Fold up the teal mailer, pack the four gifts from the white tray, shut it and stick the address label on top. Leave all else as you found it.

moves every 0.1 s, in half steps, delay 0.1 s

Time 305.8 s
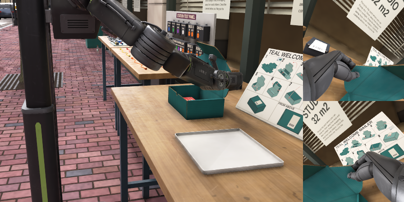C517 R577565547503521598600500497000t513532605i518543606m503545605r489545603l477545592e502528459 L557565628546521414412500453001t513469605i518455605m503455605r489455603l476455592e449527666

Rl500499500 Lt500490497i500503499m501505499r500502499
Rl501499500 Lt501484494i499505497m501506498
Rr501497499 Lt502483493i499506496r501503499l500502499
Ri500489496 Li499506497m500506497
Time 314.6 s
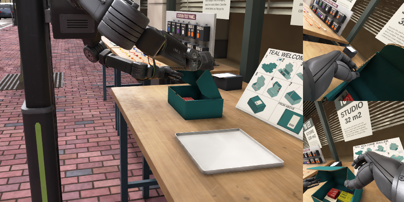C517 R544550537492549587593472525044t512511604i517568605m503567605r489568602l477569592e485512437 L536577609593521471470501405001t513469605i518455605m502455606r489458602l477457591e430555643

R506474566456510491500
R508478567456518491500
R512480569456526489500
R513480571457528489500
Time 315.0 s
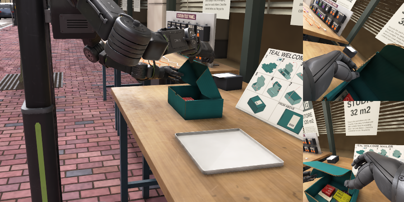C517 R546547547497569573592474528044t512511604i517568605m503567605r489568602l477569592e487522442 L536577609593521471470501405001t513469605i518455605m502455606r489458602l477457591e430556643

R510480575458528490500
R509478577458528490500e575546617
R506480572461524491500e576526615
R506482561465520492500e567512604
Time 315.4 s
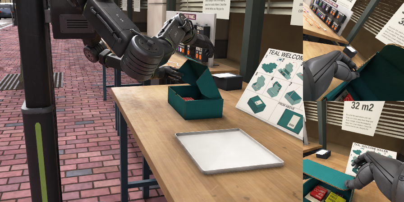C517 R548545558510583555595475520044t512511604i517568605m503567605r489568602l477569592e495534458 L536577609593521471470501405001t513469605i518455605m502455606r489458602l477457591e430556643

R504488542473514495500e546506576
Re525502546
R500496509493504499500
hold
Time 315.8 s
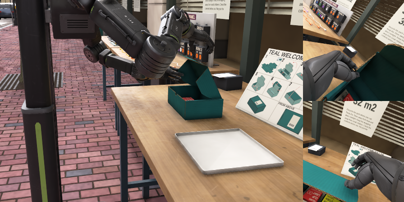C517 R549543564517589542595474516044t512511604i517568605m503567605r489568602l477569592e503536471 L536577610593521471470501405001t513469605i518455605m502455606r489458602l477457591e430556643

hold
R497500499
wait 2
R497516499496500502500
R496534500493500503500
R496550500487500506500
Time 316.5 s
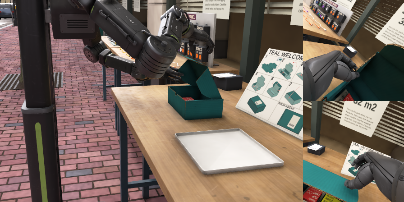C517 R549544564517589542595475516044t512511604i517568605m503567605r489568602l477569592e504536472 L536577610593521471470501405001t513469605i518455605m502455606r489458602l477457591e430556643

R496556500485500507500
R498558501484498507500
R502558504480496509500
R510554507480496509500
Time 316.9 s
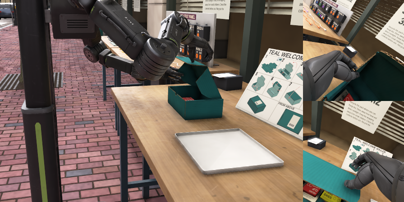C517 R549552564513593535596479518044t513511604i517568605m503567605r489568602l477569592e503538473 L536577609593521471470501405001t513469605i518455605m502455606r489458602l477457591e430556643

R515550509480496509500t499501500r500498500l500499500
R519546509482498508500t499506500i500497500m500498500e516496526
R521540508484498507500t500511499i500495500m500497499r500497500l500498500
R519534507487498506500t500514498i500493499m500496499r500495500l500495500
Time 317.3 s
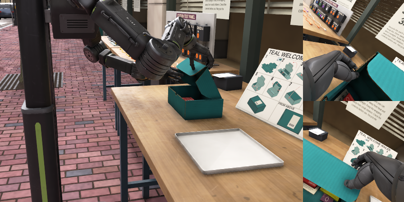C517 R550560565508596526597487522042t513512604i517567605m503567605r489567602l477569592e504538477 L536577609593521471470501405001t513469605i518455605m502455606r489458602l477457591e430556643

R518528505489498505500t500507500i500498500m500499500 Lt501488496i500504498m502509495r500501500
Rt499497500i500501500r501500500l500500499 Lt500496499i500501500m501503499r500501500
R508512503t498495501i500502501r500502500l500502500 Lt500501500i500499500m500499500r500499500l500499500
Lt499501500i500499500m499499500r500498500l500498500
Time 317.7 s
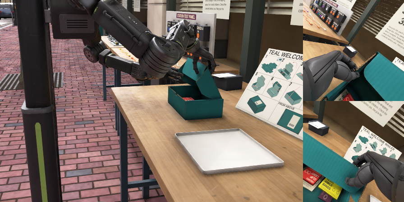C517 R553564566504598519597491524035t514516604i517563605m503565605r489563602l477564592e506537480 L536577609593521471470500405002t513469605i518454605m504455606r489458602l477457591e430556643

Rt499500500 Lt500502500i500498500m499498500r500497500l500497500
Rt499502500 Lt500502500i500498500m499497500r500497500l500497500
Rt499503500 Lt500505500i500494500m500493500r500493500l500493500
Rt499504500 Lt500510500i500490500m500488499r500486500l499489501
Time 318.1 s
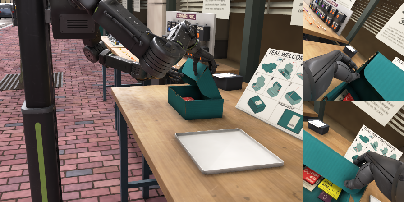C517 R553565566504598519597492524042t513510605i517565606m503565605r489565602l477567592e507537480 L536577609593521470469500405007t513472605i518452605m502452606r489456602l477454591e430556643

Rt500503500i500498499r500498500l500499500 Lt500510500i500489500m501488499r500488500l500486501
Rt500507499i500495499m500498500r500493500l500493500 Lt500506499m501492499r500491500l499489500
Rt501509499i500494499 Lm501497500r500495500l500494500
Rr500499500
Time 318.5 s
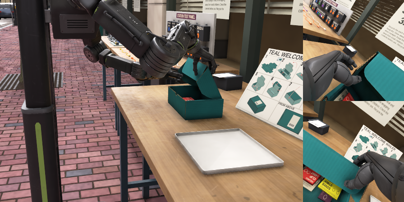C517 R554565566504598519597492524041t513511605i517563605m503565605r489564602l477565592e507537480 L536577609593521470469500405028t513481605i518441605m503440605r489442602l477440592e430555643

Ri500497499r500498499
Ri500497500
Rt500507500i500498500 L496500500
Rt500505500i500498500r501499500 L485502496
Rt500504500i500499500 L470504492
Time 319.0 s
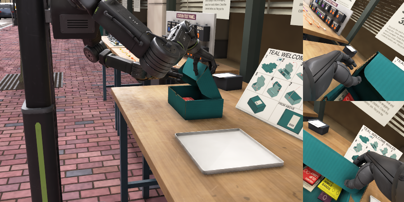C517 R554565566504598519597492524038t513512604i518562605m503564605r489563602l477560592e507537480 L536577609593521470469500405029t513481604i518440605m503439605r489440602l477438592e430555643

Rt500503500m500500499 L450506487
Rt500502500r500499500 L436506490
L430500505
Ri500499500m500500501 L434490528t500503501i500497500m500497500r500497500l500497500
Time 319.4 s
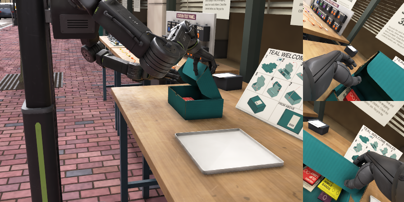C517 R554565566504598519597492524040t513511605i518563605m503564605r490563602l477560592e507537480 L530578608593521470469500405029t513482604i518440605m503439605r489440602l477438592e426555644

Rt500505500 L438478552503504501500t500508501i500493500m500493500r500492500l500492500
Rt500507499i500498499m500499500 L445472567506508504500t500507500
Rt499506499 L457470566513518509500
Rt499505500i500498500 L472472559520526515500
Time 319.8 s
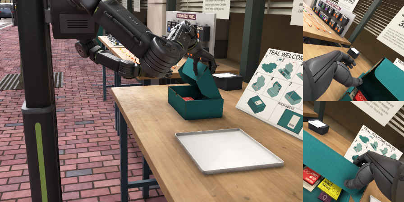C517 R554565566504598519597492524040t513511605i518563605m503564605r490564602l477560592e507537480 L520576614592522469468501405041t513487605i518434605m503434606r489433602l477431592e417550651

L487474548524534520500
Rt500505500 L493476543528538523500
L498478538529538524500
Rt500504499 L500478538530538523500
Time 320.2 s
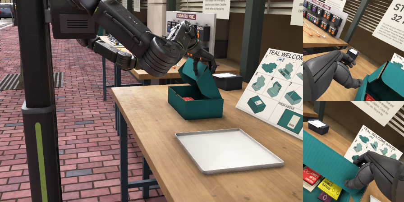C517 R554565566504598519597492524040t512511605i518563606m503564605r490563602l477560592e507537480 L517572622584534458453508412044t513489604i518433605m503432605r489432602l477430592e414537664

L500478538530538522500
Rt500503500i500499500 L499478536528538523500
Rm500500501 L499478536528538523500
L501478535528538523500
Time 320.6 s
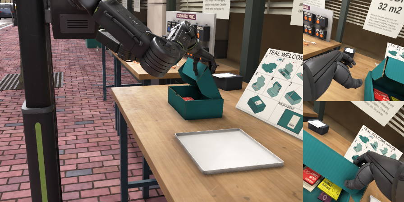C517 R554565566504598519597492524040t512511604i518563606m503564605r490563602l477560592e507537480 L516570628569551449435514425044t513489604i518433605m503432605r489432602l477430592e415523673

Rt500505500 L501480530527536521500
Rt500504500 L502482528524530518500
L499488518
Rt500503500m500500499 L498492510
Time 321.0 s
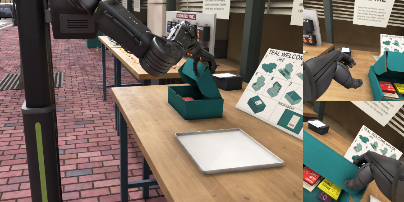C517 R554565566504598519597492524040t512511605i518563606m503565606r490563602l477560592e507537480 L516567633552566446420515441044t513489604i518433605m503432605r489432602l477430592e416511677

L498496501503504503500
Rt500502500
Rt500504500 L499498498
Rt501506499m500499500
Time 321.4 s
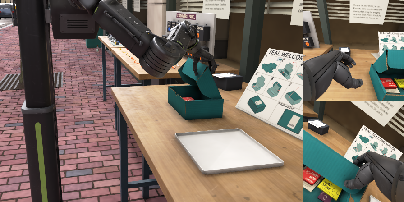C517 R554565566504598519597492524041t512510605i518563606m503565605r490563602l477560592e507537480 L516567635548569446417515446044t513489604i518433605m503432605r489432602l477430592e416509678

Rt501508499i500498499
R497502497501500497500t500507499
R484512494504500485500t500506500
R469524490508500470500t500505500i500498500
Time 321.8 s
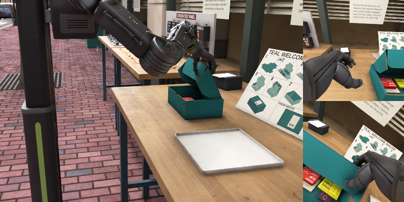C517 R554565566504598519597491524039t513512604i518563605m503564605r490564602l477560592e506537480 L516567635548569446417515446044t513489604i518433605m503432605r489432602l477430592e416509678

R457534489511500457500t500504500
R452542487513500452500
R455548488514500450500t500503500
R457552489514500450500t500502500i500499500e429544471
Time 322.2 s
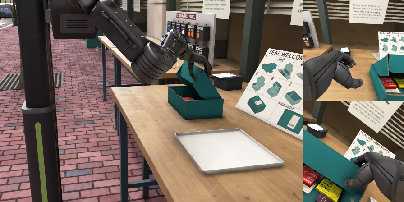C517 R549569565522595523594473523039t513512604i518563605m503564605r490564602l477560592e500542475 L516567635548569446417515446044t513489604i518433605m503432605r489432602l477430592e416509678

R462554489514500448500
R465556490514500448500t500502500
R469558490514500448500
R470558492512500453500r500499500
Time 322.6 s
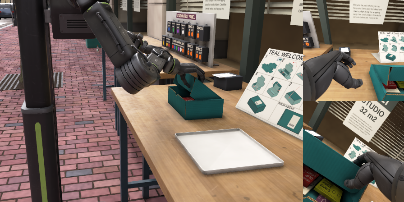C517 R544576563547583529583447519039t513511605i518563605m503564605r490563602l477560592e489549471 L516567635548569446417515446044t513489604i518433605m503432605r489432602l477430592e416509678

R475544494505500473500t500501500i500499500r500499500
R480526496498502496500t500499500i500501500m500501500r500501500l500501500
R483510497493504514500t500499500i500501500m500501500r500501500l500502500
R486502498491506524500t500499500i500502500m500502500r500502500l500502500
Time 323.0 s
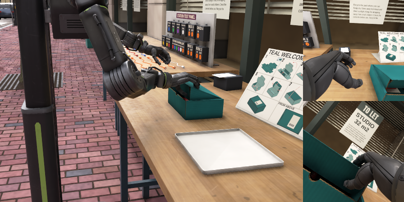C517 R541583563561573532572433517043t513509605i518564605m503565605r490565603l477561592e481554471 L516567635548569446417515446044t513489604i518433605m503432605r489432602l477430592e416509678

R484498499489508529500i500502500m500502500r500501500l500502500
R484498499487508530500t500498500i500506500m500504500r500506500l500507500e518496510
R484498499487508530500t500494500i500511500m500509500r500510499l500516498
R483502497488506527500t500498500i500507500m500505500r500507499l500511499
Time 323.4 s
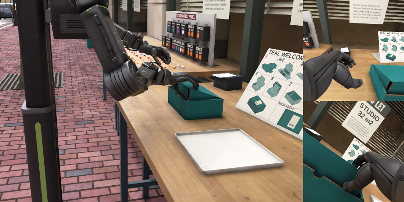C517 R539583562551582526581444518053t512505604i518569606m503571606r490570603l477565592e482554472 L516567635548569446417515446044t513489604i518433605m503432605r489432602l477430592e416509678

R480516496t500494500i500508499m500508499r500509499l500508498
R477534493498504505500t500498500i500503500m500506499r500504500
R474548492
R477548493i499499500r500499500
